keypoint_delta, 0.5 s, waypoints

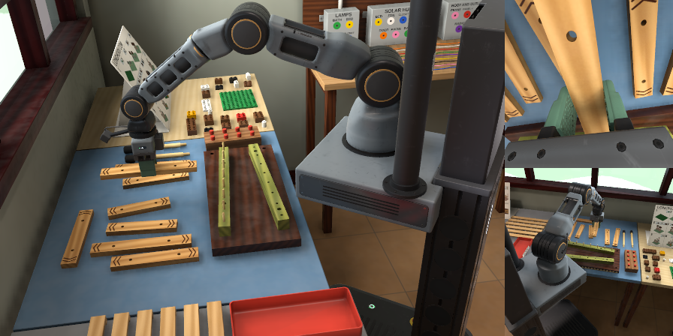R -311 701 1190, -1 100 0, -10 0 100, 35. Base. Camera 805, -3 52 86, 100 5 0

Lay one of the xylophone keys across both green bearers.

R667491384499500534505501464 B500500500
